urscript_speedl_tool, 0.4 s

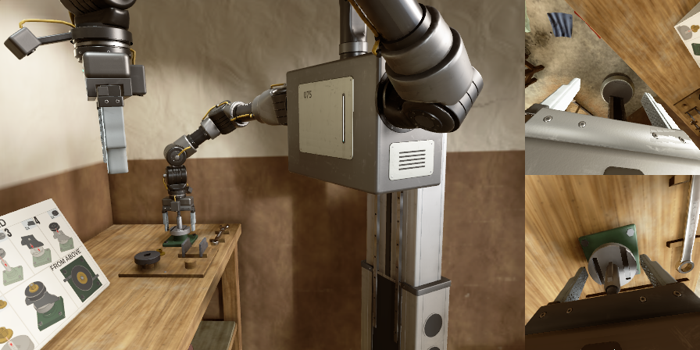R -335 430 1419, 0 100 0, 100 0 -9, 94. L -190 50 477, 0 100 0, -42 0 91, 110. Base. Camera 489, -1 16 99, 100 4 0

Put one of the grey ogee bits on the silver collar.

speedl(in_tool([-0.002, -0.001, -0.027, 0.00, 0.00, 0.00]), a=5) # right
rq_move(38) # right
speedl(in_tool([0.000, 0.000, 0.000, 0.00, 0.00, 0.00]), a=5) # left
rq_move(0) # left
set_base([0.000, 0.000, 0.000])
